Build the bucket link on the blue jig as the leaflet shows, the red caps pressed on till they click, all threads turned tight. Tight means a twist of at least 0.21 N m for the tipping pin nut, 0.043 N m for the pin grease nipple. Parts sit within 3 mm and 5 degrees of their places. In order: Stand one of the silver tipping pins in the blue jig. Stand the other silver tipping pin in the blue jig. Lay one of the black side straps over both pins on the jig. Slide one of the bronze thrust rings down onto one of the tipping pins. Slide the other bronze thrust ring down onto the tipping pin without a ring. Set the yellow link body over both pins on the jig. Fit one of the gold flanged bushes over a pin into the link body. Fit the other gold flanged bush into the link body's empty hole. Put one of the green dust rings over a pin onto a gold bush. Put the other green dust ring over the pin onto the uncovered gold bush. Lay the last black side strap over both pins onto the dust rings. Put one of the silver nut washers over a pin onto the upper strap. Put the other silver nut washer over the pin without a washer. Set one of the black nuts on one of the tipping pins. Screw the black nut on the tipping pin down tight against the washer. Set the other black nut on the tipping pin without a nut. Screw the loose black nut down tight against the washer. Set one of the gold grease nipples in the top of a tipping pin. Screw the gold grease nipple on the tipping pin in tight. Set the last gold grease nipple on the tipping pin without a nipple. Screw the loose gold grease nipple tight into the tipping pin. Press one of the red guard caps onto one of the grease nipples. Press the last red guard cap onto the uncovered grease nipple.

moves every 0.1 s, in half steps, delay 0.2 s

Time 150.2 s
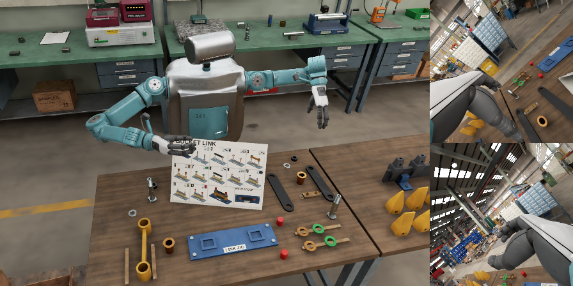C539 R481672465597489524524498403044t515517624i524576626m507576625e380702525 L610687526500600500480500598096t515512623i521394624m504394625e627677608

R472466471595484440500e497500503
R470474465600482437500
R468484458603482437500
R467496454605482436500
R467508451606480434500
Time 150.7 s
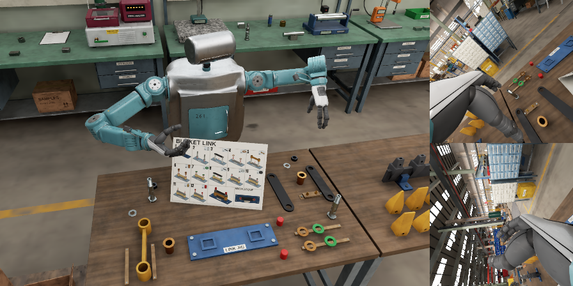C539 R473661457570429498552553433044t515517624i524576626m507576625e379702526 L610687526500600500480500598096t515512623i521394624m504394625e627677608

R470522451606478434500
R473532454605480436500
R478542460605480436500
R485548467602480436500
R491552476600480437500
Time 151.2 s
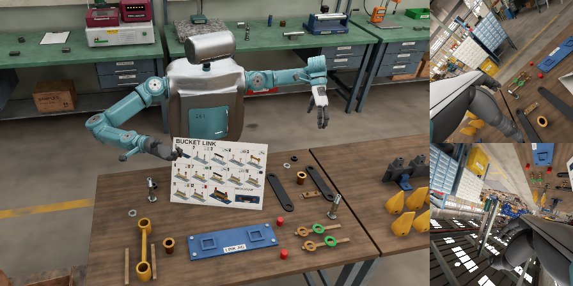C539 R464666443530432433591542498044t515517624i524576626m507576625e379703527 L610687526500600500480500598096t515512623i521394624m504394625e627677608

R496554484598480440500
R499554490593484444500
R503554494589490451500e500498500
R506552503586492459500e501500499
R508550511581492466500e500500500
